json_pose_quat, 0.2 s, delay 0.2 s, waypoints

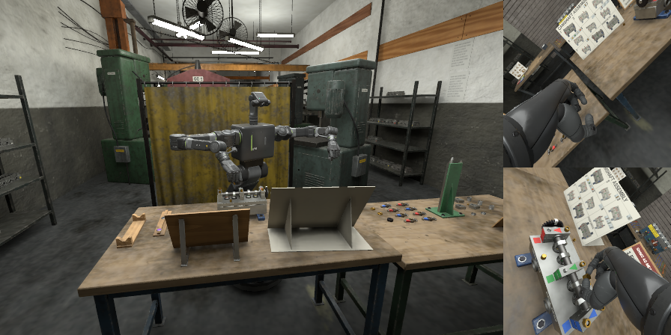R 388 -379 171, 1 -1 -100, 97 24 0, 3, tips 18 34 106, 19 57 108, 7 45 63, -10 43 56, -22 41 50. L 412 360 204, 5 -5 -100, -77 63 -7, 12, tips 17 -28 107, 18 -66 108, 6 -43 74, -10 -40 66, -22 -39 60. Base. Camera 1452 -964 590, -81 53 -26, 55 84 -1
{"right": {"position": [0.388, -0.379, 0.171], "rotation": [0.004, 0.617, 0.787, -0.001], "gripper": 0.003, "thumb": [0.018, 0.034, 0.106], "index": [0.019, 0.057, 0.108], "middle": [0.007, 0.045, 0.063], "ring": [-0.010, 0.043, 0.056], "little": [-0.022, 0.041, 0.050]}, "left": {"position": [0.412, 0.360, 0.204], "rotation": [0.013, -0.426, 0.904, -0.031], "gripper": 0.012, "thumb": [0.017, -0.028, 0.107], "index": [0.018, -0.066, 0.108], "middle": [0.006, -0.043, 0.074], "ring": [-0.010, -0.040, 0.066], "little": [-0.022, -0.039, 0.060]}, "base": [0.000, 0.000, 0.000]}

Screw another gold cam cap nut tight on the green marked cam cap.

{"right": {"position": [0.381, -0.337, 0.154], "rotation": [-0.001, 0.578, 0.816, -0.001], "gripper": 0.000, "thumb": [0.018, 0.038, 0.104], "index": [0.020, 0.051, 0.104], "ring": [-0.011, 0.044, 0.055], "little": [-0.021, 0.040, 0.052]}, "left": {"position": [0.413, 0.359, 0.204], "rotation": [0.014, -0.425, 0.905, -0.030], "middle": [0.006, -0.044, 0.073]}}
